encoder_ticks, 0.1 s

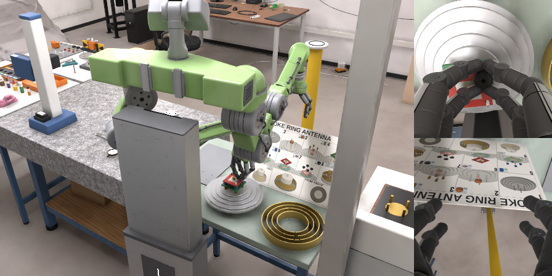R joints 2 26 85 6 112 157 20, 590 -214 344, 0 0 -100, 0 100 0, 100, tips 18 -58 146, 18 58 147, -18 58 147, -18 -58 147. L joints -48 -31 96 33 41 -121 163, 345 -89 126, 0 1 -100, -28 -96 0, 0, tips 19 7 147, 18 -8 147, -18 -7 147, -18 8 147. Torso joints 828. Base. Camera -971 -641 1139, 76 41 -50, 47 -88 -2
2068,2340,3011,2115,3319,3839,2276,100,18,-58,146,18,58,147,-18,58,147,-18,-58,147,1506,1698,3138,2423,2519,667,3904,0,19,7,147,18,-8,147,-18,-7,147,-18,8,147,828,0,0,2048

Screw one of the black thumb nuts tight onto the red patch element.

2068,2340,3011,2116,3320,3838,2276,100,18,-58,147,18,58,147,-18,58,147,-18,-58,147,1506,1695,3136,2428,2518,669,3890,0,19,2,144,18,0,143,-18,1,143,-18,0,144,828,0,0,2048
